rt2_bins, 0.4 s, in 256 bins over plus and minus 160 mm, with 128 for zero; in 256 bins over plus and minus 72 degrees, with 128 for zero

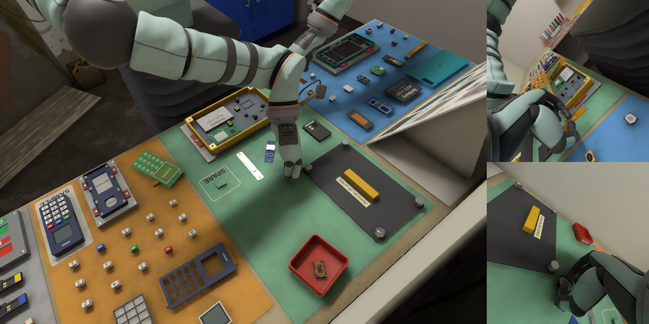R 526 -2 3, 0 -1 -100, 83 -56 1, 7, tips 15 25 90, 15 52 92, 5 37 59. L 355 155 58, 0 0 -100, 0 100 0, 1, tips 15 -28 90, 16 -46 92, 5 -36 58. Base. Camera 771 -242 500, -53 28 -80, 57 82 -9

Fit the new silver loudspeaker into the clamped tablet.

0 128 128 136 128 128 128 255 129 130 127 128 126 127 128 128 127 128 128 128 128 128 128 255 128 128 128 128 128 128 128 128 128 128 128 128
